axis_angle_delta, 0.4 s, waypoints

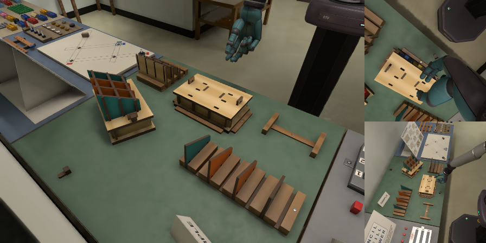R 503 -195 943, 82 0 -57, -57 0 -82, 26, tips 15 27 124, 24 67 125, 7 67 125, -10 40 66, -21 39 59. Base. Camera 1086 105 1277, -55 -47 -69, -63 77 -2

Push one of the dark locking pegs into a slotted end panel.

position: 0.1 0.0 1.6; rotation: 0.96 0.03 0.28 0.1; gripper: 2.6; thumb: 0.0 0.0 0.0; index: 0.0 0.0 -0.1; middle: 0.0 0.1 0.0; ring: 0.0 0.0 0.0; little: 0.0 0.0 0.0
base: 0.0 0.0 0.0
